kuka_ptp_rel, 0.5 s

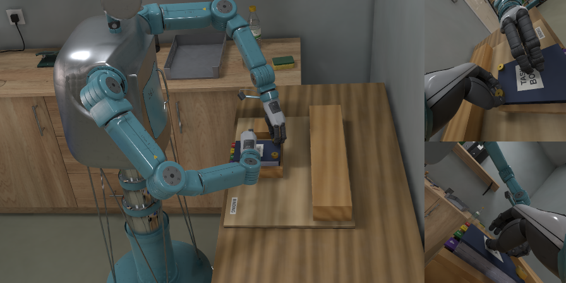R joints 41 30 -62 75 140 -51 -103, 421 -5 941, 0 71 -70, 0 70 71, 20, tips 15 30 124, 24 64 126, 6 65 125. L joints 92 22 -121 83 90 -21 3, 510 41 933, 0 1 -100, -51 86 1, 14, tips 16 -31 125, 24 -61 126, 6 -58 125. Torso joints 401. Base. Camera 599 -1634 2138, -15 80 -58, 99 11 -10

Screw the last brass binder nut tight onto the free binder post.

R: PTP_REL {A1 -0.09, A2 -0.08, A3 0.07, A4 -0.31, A5 0.09, A6 -0.22, A7 -0.23}
R: GRIP(41.6)
L: PTP_REL {A1 -13.03, A2 -3.90, A3 23.07, A4 -20.55, A5 22.13, A6 -28.89, A7 -60.77}
L: GRIP(0.3)
L: SET_thumb({thumb_x 0.0, thumb_y -9.5, thumb_z -5.5})
L: SET_index({index_x -1.3, index_y 5.6, index_z -1.8})
L: SET_middle({middle_x -0.9, middle_y 4.3, middle_z -2.4})
SET_torso({t1 0.9})
